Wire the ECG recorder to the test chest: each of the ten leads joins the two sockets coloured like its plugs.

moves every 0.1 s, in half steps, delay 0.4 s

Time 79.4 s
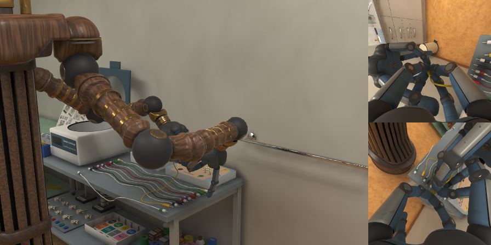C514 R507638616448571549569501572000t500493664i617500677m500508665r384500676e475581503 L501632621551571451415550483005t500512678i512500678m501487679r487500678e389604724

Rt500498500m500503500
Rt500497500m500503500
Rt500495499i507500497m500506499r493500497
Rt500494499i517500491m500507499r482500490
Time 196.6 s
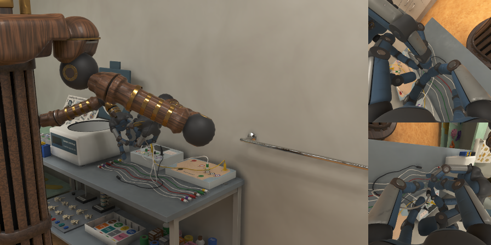C514 R442631699449570549513450586044t500468679i532500679m500532678r468500679e509585565 L437639703551571451431500428000t500507663i616500677m500492664r384500677e301619738

Rt500504500i495500500m500496500r505500500
Rt500504500i495500500m500496500r505500500
Rt500504500i495500500m500496500r505500500
Rt500504500i495500500m500496500r505500500
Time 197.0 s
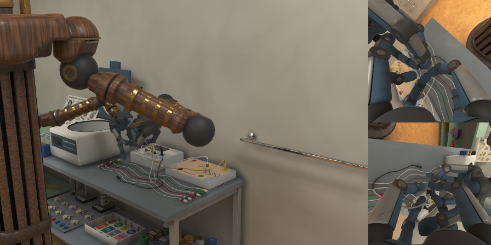C514 R442631699451571551514449585036t500472679i527500679m500528678r473500679e509585564 L437639703551571451431500428000t500507663i616500677m500492664r384500677e301619738

Rt500504500i495500500m500496500r505500500
Rt500504500i495500500m500495500r505500500
Rt500504500i494500500m500495500r505500500
Rt500505500i494500500m500495500r506500500
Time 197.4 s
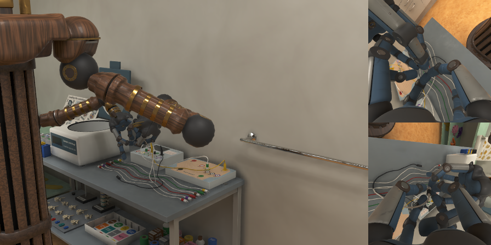C514 R442631699451571551514449585026t500478679i521500679m500523679r479500679e509585564 L437639703551571451431500428000t500507663i616500677m500492664r384500677e301619738

Rt500505500i494500499m500495500r506500499
Rt500505500i494500499m500495500r501500499
Rt500499500i499500499m500495500
Rm500494500
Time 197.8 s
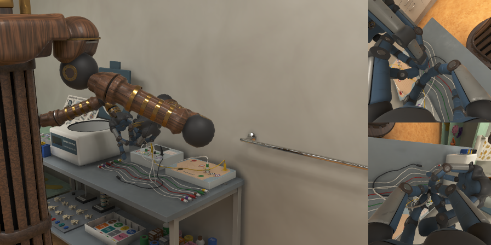C514 R442631699451571551514449585014t500484679i514500680m500517679r484500680e509585564 L437639703551571451431500428000t500507663i616500677m500492664r384500677e301619738

Rt500509495i487499493m500489494r514500493
Rt500525485i467500477m500471478r533500478
R497500498t500530480i460500469m500464469r540500470
Rt500528481
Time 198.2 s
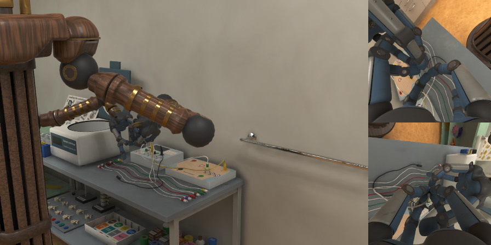C514 R442631699451571551514449585010t500483679i514500679m500513680r484500679e509585564 L437639703551571451431500428000t500507663i616500677m500492664r384500677e301619738

Rr538498471 Lt500486487m500522480
Lt500495496m500508494
Ri462498471 Lt500501500m500499500
Lt500502500
Lt500502500m500498500
Lt500503500m500497500
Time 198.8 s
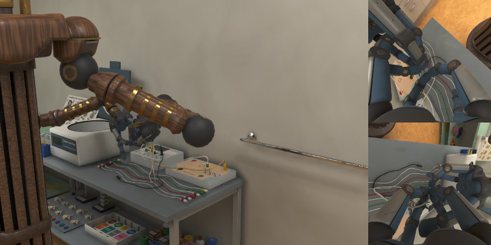C514 R442631699451571551514449585006t500487678i511501678m500512678r486501678e509585564 L437639703551571451431500428000t500507663i616500677m500492664r384500677e301619738

Lt500506500i506500497m500494500r495500497
Lt500506500i517500491m500494500r483500490
Li520500489m500496500r478500486
Li518500489r480500487
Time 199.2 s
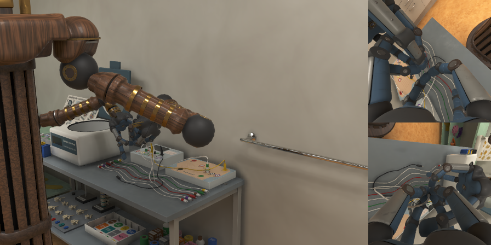C514 R442631699451571551514449585006t500486678i511501679m500512678r486501678e509585564 L437639703551571451431500428000t500510663i616500677m500490663r384500677e301619738

Li511500491r486500490
Li506500495
Lt500500499i507500494r496500497
L497500500i508500493r498500498
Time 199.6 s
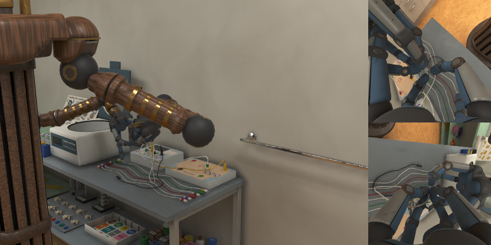C514 R442631699451571551514449585006t500486678i511501679m500512678r486501678e509585564 L437639703551571451431500428011t500515663i637500666m500485663r363500664e301619738

L494502501i508500493
Ri463497471r538497471 L491506506i508500493r500500499
R500500497 L486508510i508500493r496500496
R507500490 L478502517i506500493r497500497
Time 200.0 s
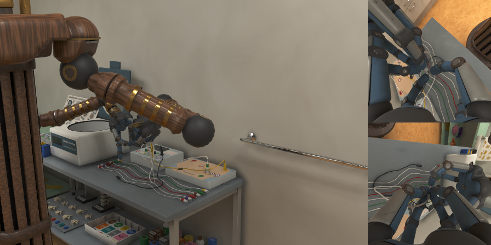C514 R442631699451571551514449585006t500486678i511501679m500512678r486501678e509585564 L437639704551571451431500428012t500515663i639500664m500484663r354500658e301619738

R518498481 L471490524i501500498r497500497
R538500473500494497500e504478473 L463478532
R559502468500486493500e510466475 L459472537i503500497r497500497
R580506480499474484500 L461476534503502502500r497500497
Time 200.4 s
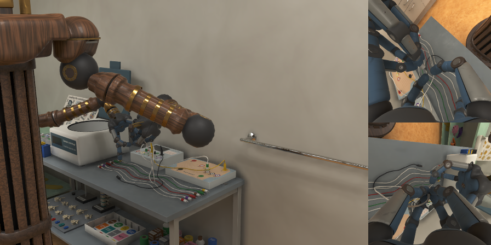C514 R444632698451571551514449585006t500486678i511501679m500512678r486501678e509585563 L433640707551570451431500428012t500515663i646500658m500484663r358500662e298619737

R594510495499462477500 L465486529509504509500i505500496r494500495
R601514513498450472500t500530478i458497465m499460465r542497465 L471502524520510517500i504500496
R604516522499444467500t500534475i455497460m499456460r546497460 L472516519532514525500i502500498r493500493
R604514526500444466500t500537471i451497454m499453454r550497454e529444591 L470524518541518532500r497500497e547420579
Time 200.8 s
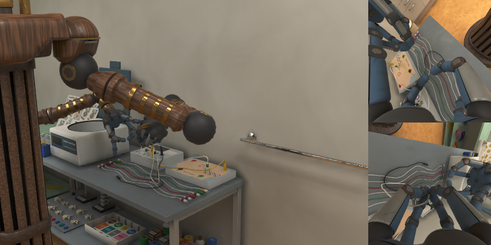C514 R456632693451574546502448585006t500486678i511501679m500512678r486501678e511579558 L426636713551571452431501428012t500515663i643500660m500484663r361500663e291616739

R602512525500444466500e524442591 L468530517546522535500r498500498e565412582
R602512523500442466500e517448590 L467540516548522536500
R602514523498442464500e511454586 L470550515545520534500r496500496
R602514523499444463500e506456582 L476564513536516528500
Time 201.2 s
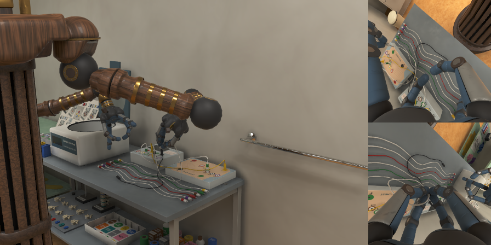C514 R479636696454585526457453577005t500487678i511501678m500511678r486501678e517568573 L419639719533588465424503435012t500515663i646500657m500484663r357500660e295603751

R602516523499444463500e501460574 L481578509527512521500
R600516521499444463500e498466572 L487584505516506512500r497500497
R597516522501444464500e496474565 L493584500507502505500
R587524519500450468500e493484551 L497580498
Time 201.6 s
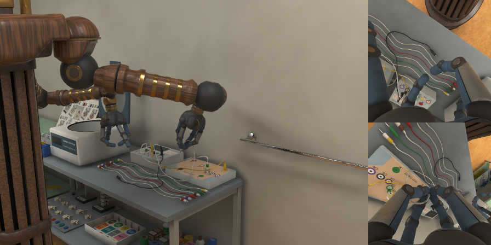C514 R502640701468594509419468549005t500487678i511501678m500511678r486500678e519558591 L412651724506600493414501449012t500515663i646500657m500484663r357500660e310590763

R573536515500460473500 L497572498r497500497
R547550509499474480500i451499453m500453455r550500454 L498552499
R524560504500486486500 L500530497
R509560501 L500514497r497500497
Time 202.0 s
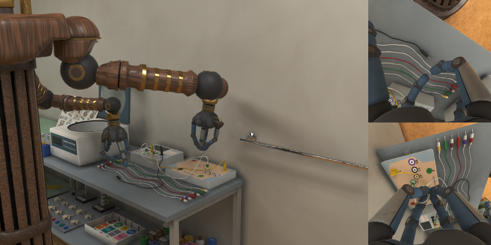C514 R524645705490599501401490512005t500487678i511501678m500511678r486500678e519552603 L410670725500600500413500451012t500515663i646500657m500484663r358500661e313594761

R501550498502498497500e492524514
R497532498t500534473i453499456m500455458r548499457e495514511 Lr497500497
R498514499t500529479i459499465m500461467r542499466e496510509 Lr497500497
R498506499t500527482i462499470m500464471r539499471e496510509 Lr497500497
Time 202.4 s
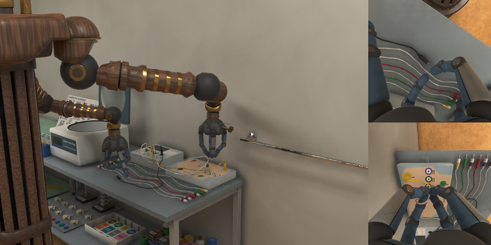C514 R532656707499600499400499498005t500487678i511501678m500512678r486501678e517557608 L410678725500600500413500451012t500515663i646500657m500484663r359500662e312598758

Re497506508 Lr497500497
Lr497500497
Lr496500496
hold
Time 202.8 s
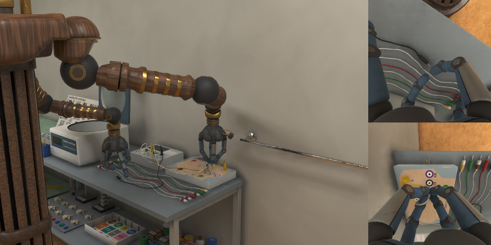C514 R532661707499600500400499498005t500487678i511501678m500512678r486501678e516559608 L410678725500600500413500451012t500515663i646500657m500484663r361500664e312598758

L500502497500498500500r494500495
R498500496 L499506494
R498506496 L498516496500498500500
R498512499 L498526499r495500496
R498516499 L500532500r495500496
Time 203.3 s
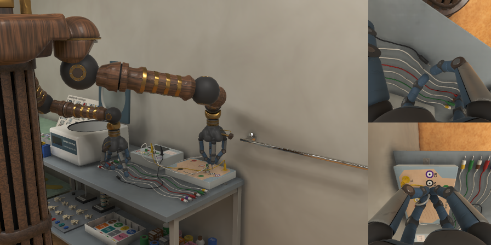C514 R532662707499600500400499498006t500487679i511501678m500512678r486501679e516559608 L410678725500600500413500451012t500515663i646500657m500484663r363500665e312598758

R498520499 L498532499r495500496
R497522498 L498522499r496500496
R496520499 L498512499
R498520499 L498504499
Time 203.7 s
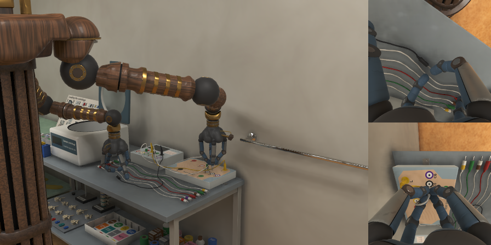C514 R532664707499600500400499498006t500487679i511501678m500512678r486501679e516561608 L411683724500600500414500450012t500515663i646500657m500484663r359500662e312601757

R498522499
R497526498t500530478i458499464m500460466r543499465
R497526498t500533474i454499458m500456460r547499459
R497532498t500536471i451499453m500453455r550499454
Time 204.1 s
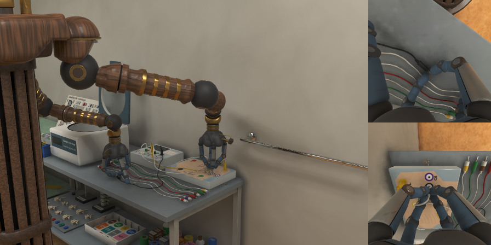C514 R532668707499600500400499498005t500487679i511501678m500512678r486501679e515564609 L411687724500600500413500450012t500515663i646500657m500484663r355500658e312602756

R498530499
Ri451498453
R498530499
hold
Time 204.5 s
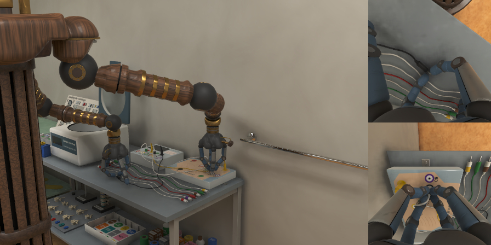C514 R532671707500600500400500498005t500487678i511502678m500512678r486501678e514566610 L410687724500600500413500450012t500515663i646500657m500484663r354500658e312602756

hold
hold
hold
L504500501
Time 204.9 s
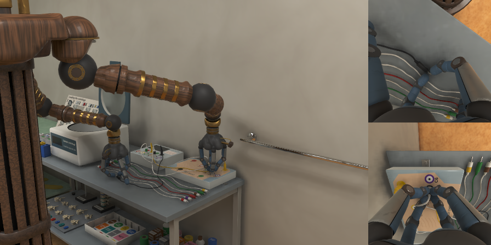C514 R532671707500600501400500498005t500488678i511502678m500512678r486502678e514566610 L410687724500600500413500450012t500515663i646500657m500484663r354500658e312602756

hold
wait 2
R497520498t500531476i456498460m500457461r545498461 Lt500495500m500506499
R497512498t500512489i479498482m500479482r523498482e499500509
R498506499t500489498i509498497m500509497r493498497 Lt500495500
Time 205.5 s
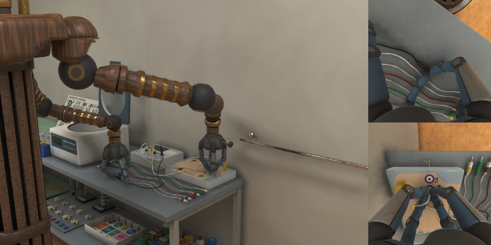C514 R532671707500600500400500498005t500488678i511502678m500512678r486502678e514566610 L411688724500600500413500450012t500515663i646500657m500484663r354500658e313602756

R498500499t500481501i521498501m500520501r482499501 Lt500495500m500505500
Rt500479504i523498503m499523504r479499503 Lt500496500m500505500
R498492496t500488503m500516504r480499504 Lt500498499i499500501m500504498r501500501
R497492498t500497501i506500501m500505501r485499502 Lt500492493i494500505m500512489r505500505
R497488500t500501500i500500501r489499502 L498496499t500486487i493500506m500521480r508500506
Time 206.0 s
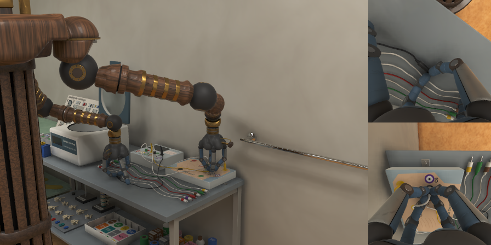C514 R532672707499600500400499498013t500482675i515501675m500515675r484501675e514565610 L411688724500600499414500450000t500510663i646500657m500490662r354500658e313602756

R497470500t500502500i498500500m500498500r493499502 L498490499t500482483i492500506m500526474r508500506
R498448499r496499502 L498482499i492500506r508500506e504490508
R498426499m500499500r503500500 L500466497i492500506r508500505e505484511
R498410499r507501499 L502450497497498498500i492500505r508500505e502484511
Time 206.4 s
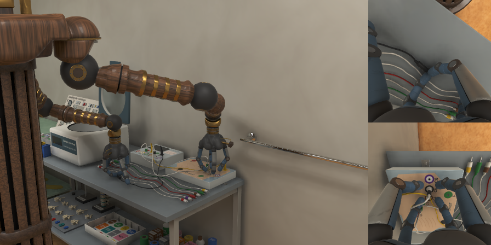C514 R532671707500600500400500498048t500466679i534500679m500534679r464500678e515564609 L411687724500600500413500450000t500508663i643500660m500492663r357500660e312602756

R492412494498504503500r507501499 L511432488490496493500i492500505r508500505e493488507
R483424493498510506500r505500499 L521420481483492486500i492500505r508500505e484496501
R462438488498522513500 L539412469472488478500i492500505r508500505
R441450480499534522500 L553408459460484470500i491500505r509500504
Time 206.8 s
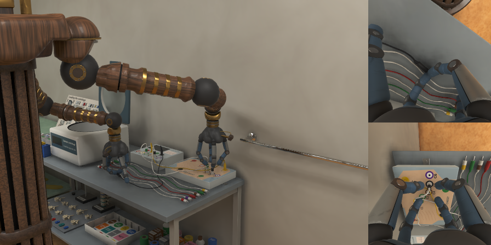C514 R532658707500600501400500498045t500468679i533500679m500532679r461499680e517556606 L411682724500600499414500450000t500508663i633500667m500492663r368500668e312599758

R424454473500546527500r501500500e506500463 L562406451452480464500r508500504
R410454468500554532500 L564410447452478461500
R404452466499556536500 L559420451455480463500i496500501
R404452466499556536500e500524437 L552432458460484467500
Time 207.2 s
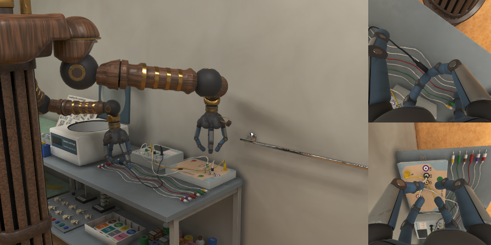C514 R526643705493600500401493510045t500468679i533500679m500532679r467500679e519551601 L418664718514598484418502443000t500508663i623500674m500492663r377500674e307602755

R403454468499556536500e498524433 L538452470472488478500
R401454467498558538500e495526423 L523472482483492486500
R401454467498558538500e490536417 L509488491
R399452466501558537500e485536414 L501496496
